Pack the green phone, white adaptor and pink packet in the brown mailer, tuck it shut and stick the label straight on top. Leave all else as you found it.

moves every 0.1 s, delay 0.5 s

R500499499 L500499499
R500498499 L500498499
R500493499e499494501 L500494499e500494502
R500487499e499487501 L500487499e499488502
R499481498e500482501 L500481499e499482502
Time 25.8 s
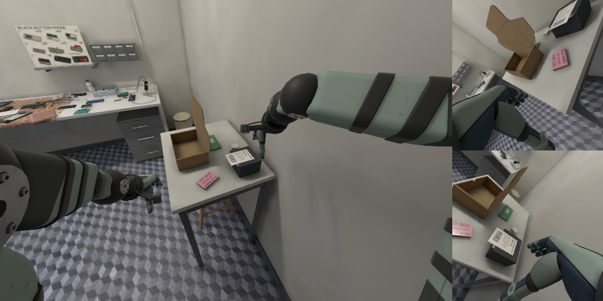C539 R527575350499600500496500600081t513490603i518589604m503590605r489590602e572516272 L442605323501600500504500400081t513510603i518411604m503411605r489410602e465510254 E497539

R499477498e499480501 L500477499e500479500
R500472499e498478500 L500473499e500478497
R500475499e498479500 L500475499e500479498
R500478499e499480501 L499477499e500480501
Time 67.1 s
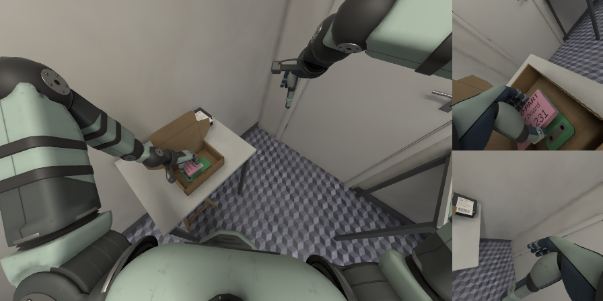C556 R544569348500600500511500599081t513490603i518589604m503590605r489590602e578510265 L458650330500600500429500429050t513491605i518430605m504429605r490428602e422536303 E506556

hold
L500501499t501482497i499509499
hold
Lt501486499i499507500m500504500
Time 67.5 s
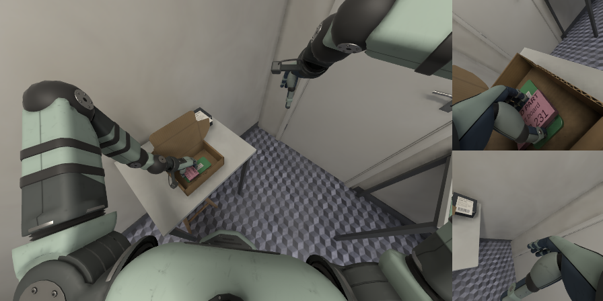C556 R544569348499600500511500599081t513490603i518589604m503590605r489590602e578510264 L457661330500600499429500430050t513491605i518430605m504429605r490428602e421547307 E506556

Lt500495500i500502500m500501500r500501500
Lt499500500i501500500m500499500r500499500
Lt499500500i501499500
Lt500500501i500499500m500499500r500498500
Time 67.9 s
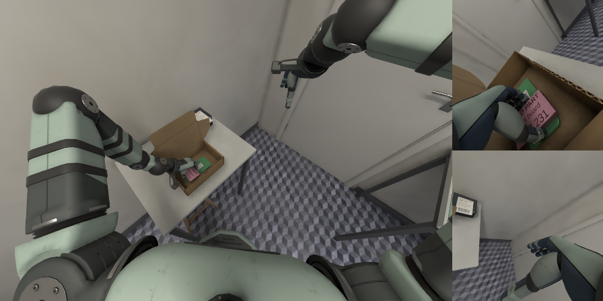C556 R544569348499600500511500599081t513490603i518589604m503590605r489590602e578510265 L457664331500600500429500430049t513492605i518430605m503429605r490428602e421550308 E506556

Lt501500500i500498500m500498500r500498500
L500501499500501501500t500502500i500496500m500496500r500496500
Lt500506499i500490500m500492500r500494500
Li500489500m500491501r500496500
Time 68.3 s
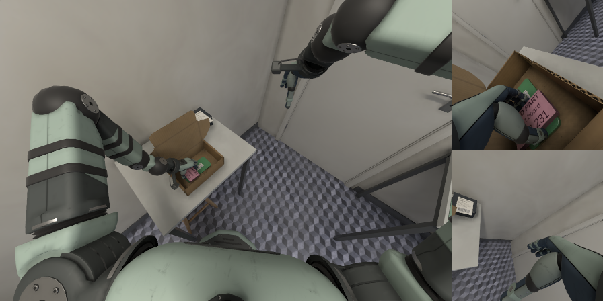C556 R544569348499600500511500599081t513490603i518589604m503590605r489590602e578510265 L457664331501600500429500430052t513493605i517430605m503429605r490428602e421550308 E506556

Lt500503500i500490500m500493501
hold
Li500502500m500494500
L500499499i500504500m500495500
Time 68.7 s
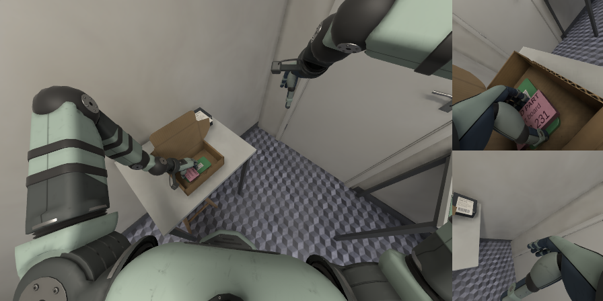C556 R544569348500600500511500599081t513490603i518589604m503590605r489590602e578510265 L457664331500600500429500430056t512496605i518429605m503426605r490424602e421550308 E506556

L500492499
L501482499m500498501
L502472497m500503500
L504466497m500504500
L513461500m500504500
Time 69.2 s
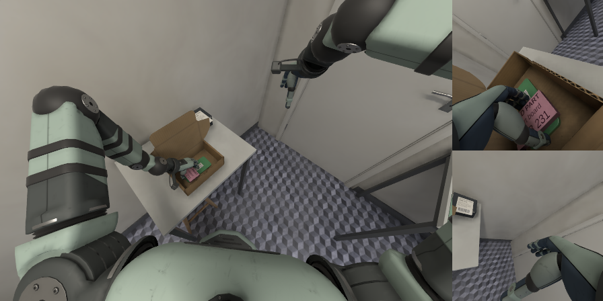C556 R544569348499600500511500599081t513490603i518589604m503590605r489590602e578510265 L457664331500600501428501430068t512500605i518417605m504422605r490421602e421550308 E506556

L523461504500499500500
L536469509
L545478514
L548483516
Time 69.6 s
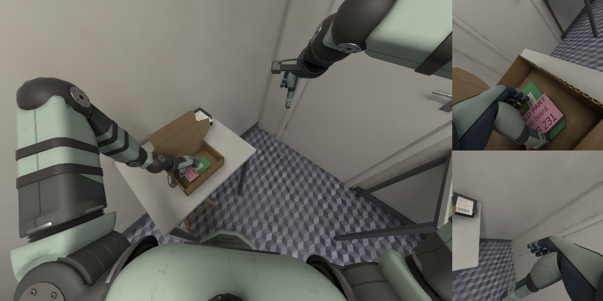C556 R544569348500600500511500599081t513490603i518589604m503590605r489590602e578510264 L457657330500600500428500430068t512500605i518421605m503418605r490421602e422543305 E506556

L546484515
L539487512
L530490509
L516494505
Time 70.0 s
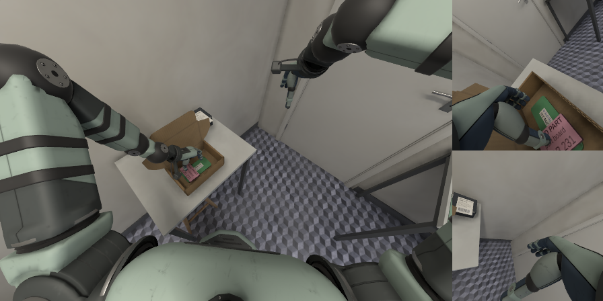C556 R544569348500600500511500599081t513490603i518589604m503590605r489590602e578510265 L464643331500600500429500430066t512500605i518421605m504421605r490421602e430529300 E506556

hold
L500499499
hold
B501499500
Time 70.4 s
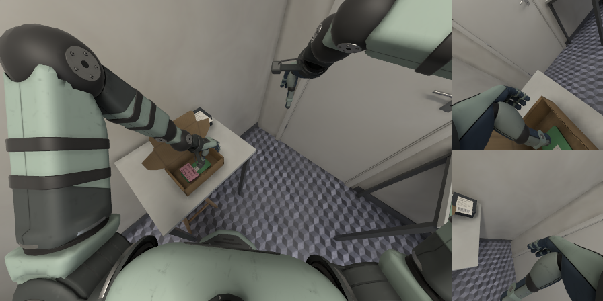C556 R544569348499600500511500599081t513490603i518589604m503590605r489590602e577510265 L484636337500600500429499430066t512500605i518421605m504421605r490421602e445524299 E506556

B505495503
B514487508
B524478515
B533470520
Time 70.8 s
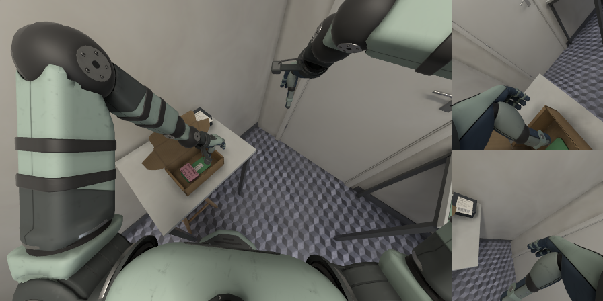C556 R544569348499600500511500599081t513490603i518589604m503590605r489590602e577510265 L490634339500600500429500430066t512500605i518421605m504421605r490421602e449524299 E506556

B539464523
B544459526
B547458527
B547458528
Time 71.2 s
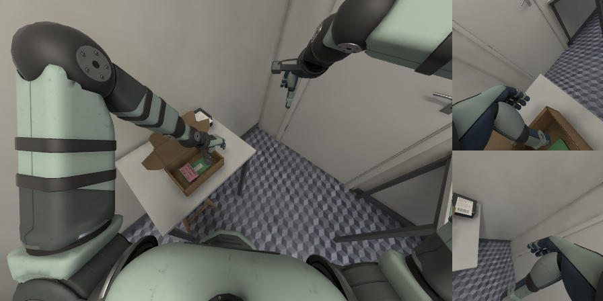C556 R545568348500600501511499599081t513490603i518589604m503590605r489590602e579511267 L491634340500600500429500430066t512500605i518421605m504421605r490421602e450524301 E506556

B543461526
B538465523
B530472518
B522480513
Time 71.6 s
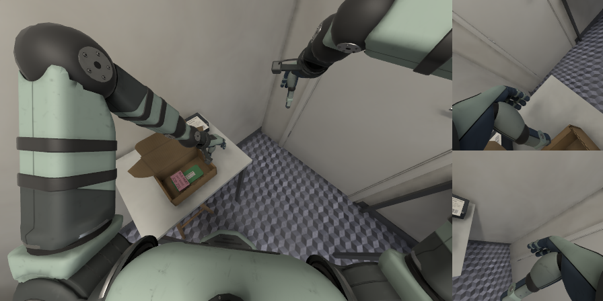C556 R544569348499600500511500599081t513490603i518589604m503590605r489590602e577511265 L490634340500600500429500430066t512500605i518421605m504421605r490421602e449524299 E506556

B512489507
hold
hold
hold
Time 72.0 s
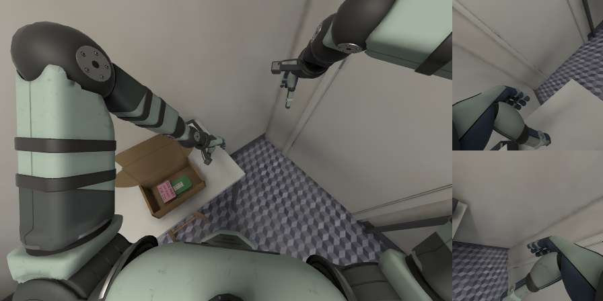C556 R544569348499600500511500599081t513490603i518589604m503590605r489590602e578510266 L490634339500600500429499430066t512500605i518421605m504421605r490421602e449524300 E506556

hold
hold
hold
hold
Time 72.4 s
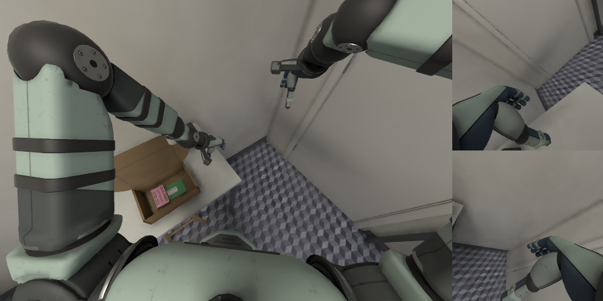C556 R544569347499600500511500599081t513490603i518589604m503590605r489590602e576510263 L489634339500600500429500430066t512500605i518421605m504421605r490421602e447524298 E506556

hold
hold
hold
E508500
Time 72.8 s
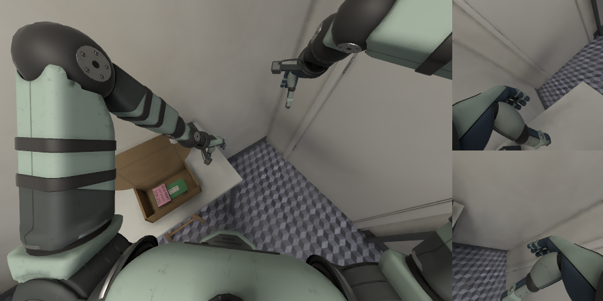C556 R544569348499600500511500599081t513490603i518589604m503590605r489590602e578510265 L490634340500600500429500430066t512500605i518421605m504421605r490421602e449524299 E506556

E530500
E555500
E568500
E558500
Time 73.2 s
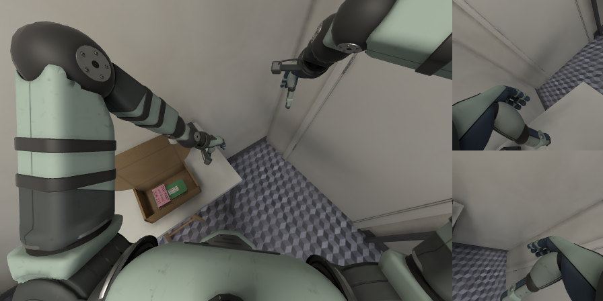C556 R544569348499600500511500599081t513490603i518589604m503590605r489590602e578510265 L490634339500600500429500430066t512500605i518421605m504421605r490421602e449524299 E506556

hold
hold
hold
hold
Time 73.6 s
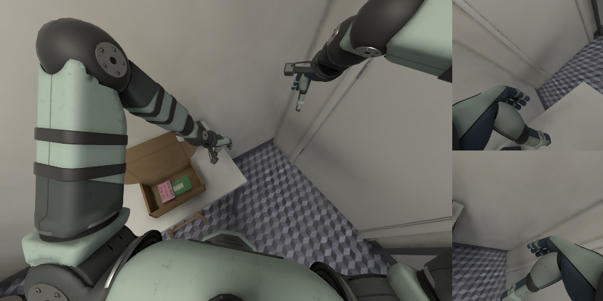C556 R555569343499600500521500598081t513490603i518589604m503590605r489590602e580510257 L501634340500600500422500437066t512500605i518421605m504421605r490421602e455524304 E511556

hold
hold
hold
L493498512500496500500t500497500i500504500m500503500r500504500
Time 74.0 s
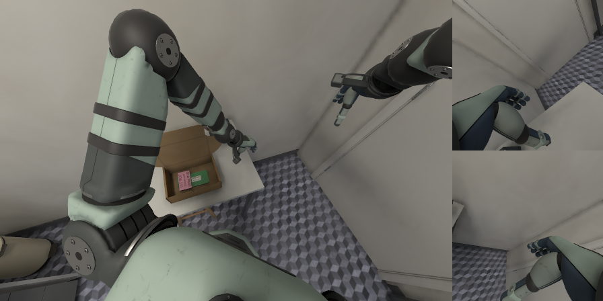C556 R576569330500600500539500592081t513490603i518589604m503590605r489590602e584510241 L521634337500600500412500453066t512500605i518421605m504421605r490421602e470524311 E522556

L487496525500491500500t500496500i500505500m500505500r500505500
L482495536500487500500t500496500i500505500m500505500r500505500
L479495542501485500500t500496500i500503500m500504500r500503500
L477495545501484500500i500502500m500501500
L476495545500484500500t500491500i500506500m500502500
L473496543500483500500t500499500i500501500m500501500
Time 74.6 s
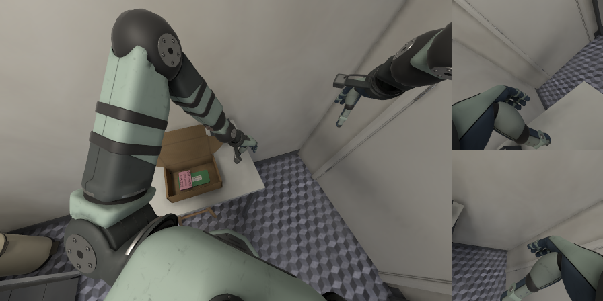C556 R577569329499600500540500592081t513490603i518589604m503590605r489590602e584510240 L521634339500600500412500452065t512499605i518422605m504422605r490422602e470524311 E523556

L470498541501482500500i500499500
L466501536501482500500
L462505529501483500500
L457508523501482500500
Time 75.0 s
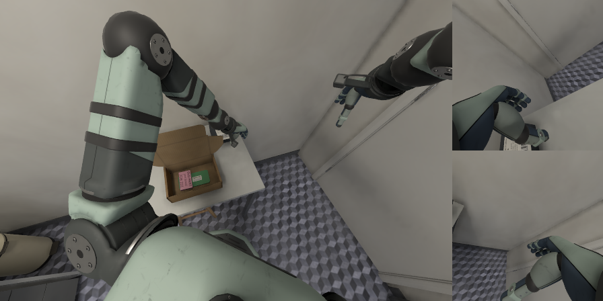C556 R577569329500600500540500592081t513490603i518589604m503590605r489590602e584510240 L513632357500600500424500435055t513495605i517427605m504427605r490427602e466525314 E523556

L454511517501482500500
L452513512501483500500
L451515507501484500500
L453515505501484500500
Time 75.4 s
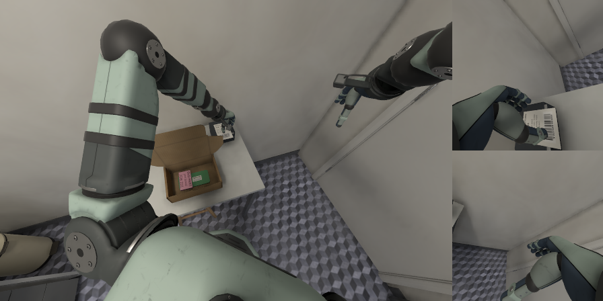C556 R577569329500600500540500592081t513490603i518589604m503590605r489590602e584510240 L501631375500600500444500417052t512493605i517428605m504428605r490427602e461529317 E523556

L454515504500485500500
L461512504500487500500
L471509503500490500500
L483505501
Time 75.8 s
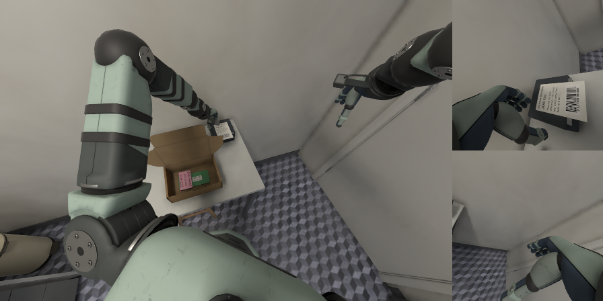C556 R577569329500600500540500592081t513490603i518589604m503590605r489590602e584510240 L481636384500600501467501406053t512493605i517428605m504428605r490427602e454533320 E523556

L495501499501498501500
hold
hold
hold
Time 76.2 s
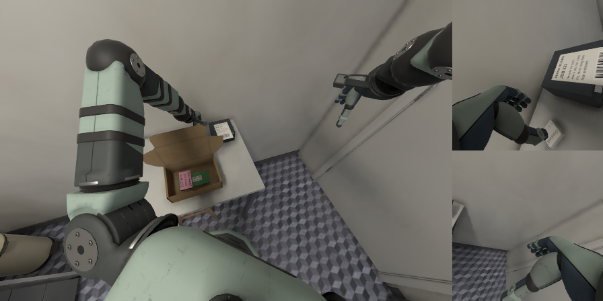C556 R577569329500600500540500592081t513490603i518589604m503590605r489590602e584510240 L464642386501600501486501401053t512493605i517428605m504428605r490427602e447537322 E523556

L500499499
L500506498
L500518496
L500528495
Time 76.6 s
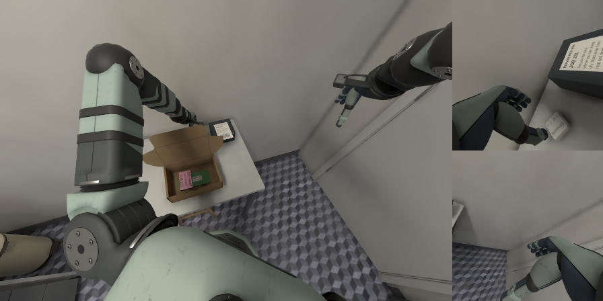C556 R577569329500600500540500592081t513490603i518589604m503590605r489590602e584510240 L458644387500600501494501400053t512493605i517428605m504428605r490427602e446538323 E523556

L500530495
L500527496500499500500
L500523497
L500519498
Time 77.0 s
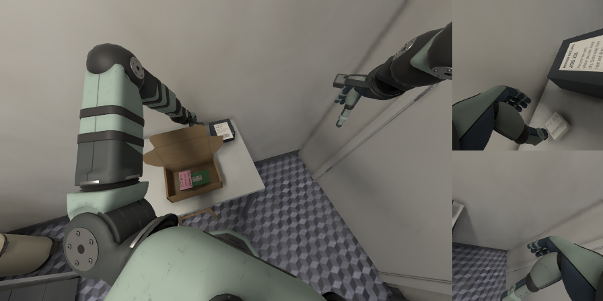C556 R577569329500600500540500592081t513490603i518589604m503590605r489590602e584510240 L458644387500600502494502400053t512493605i517428605m504428605r490427602e446539323 E523556

L500517498
L500513499
hold
hold
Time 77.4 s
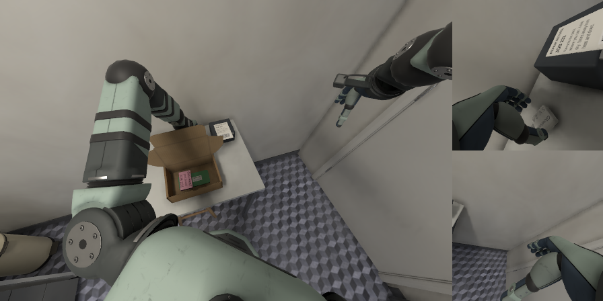C556 R577569329500600500540500592081t513490603i518589604m503590605r489590602e584510240 L458656386500600501494501400053t512493605i517428605m504428605r490427602e447548327 E523556

hold
hold
hold
Lt500499500i500502500m500502500r500502500
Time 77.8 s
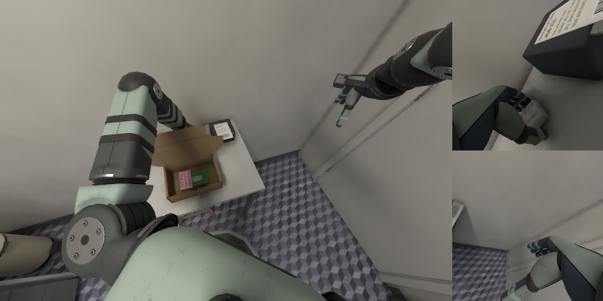C556 R577569329500600500540500592081t513490603i518589604m503590605r489590602e584510240 L458665385500600501495501400053t512493605i517428605m504428605r490427602e448555329 E523556

Lt500495500i500505500m500505500r500505500
Lt500492500i500509500m500508500r500508500
Lt500490500i500510500m500510500r500510500
Lt500489500i500511500m500511500r500511500
Lt500490500i500505500m500505500r500505500
Lt500496499i500501499m500500499r500501500
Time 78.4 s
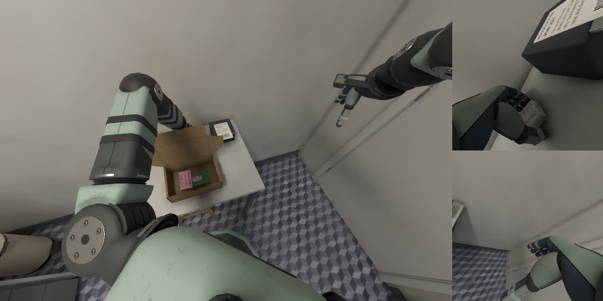C556 R577569329500600500540500592081t513490603i518589604m503590605r489590602e584510240 L458666385500600501494501400051t512493605i517429605m504429605r490428602e448555329 E523556

Lt501489498i500504499m500501499r500501500
Lt501483496i500508498m500504498r500502499
Lt501483496i500509498r500503499
Lt500482496i500512498m500507499
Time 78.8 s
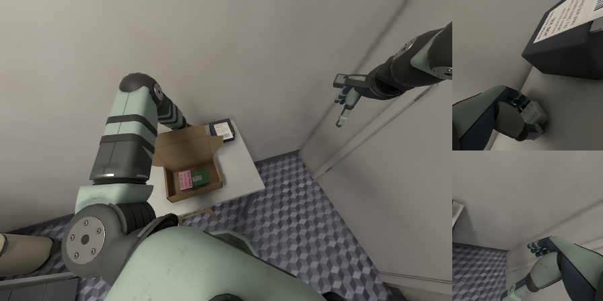C556 R577569329500600500540500592081t513490603i518589604m503590605r489590602e584510240 L458666385500600501494501400034t513486605i517439606m504439606r490439602e448555329 E523556

Lm500507499
hold
Lm500506498
hold
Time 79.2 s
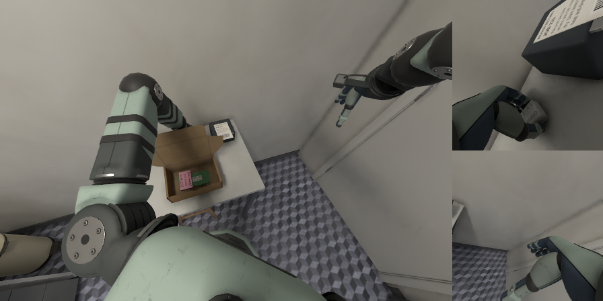C556 R577569329500600500540500592081t513490603i518589604m503590605r489590602e584510240 L458666385500600501494501400034t513485605i518438605m504438605r489438602e448555329 E523556

L500500499
L500498499
L500489498
L500480499
L500474499
L501473499
L501482498
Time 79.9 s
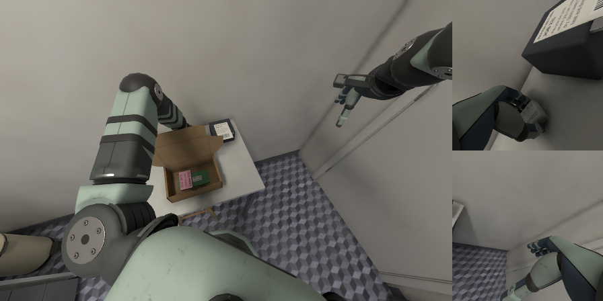C556 R577569329500600500540500592081t513490603i518589604m503590605r489590602e584510240 L458666385500600501494501400033t513485605i518439606m503439605r489439602e448555329 E523556

hold
Lt499482496
L500499500
hold
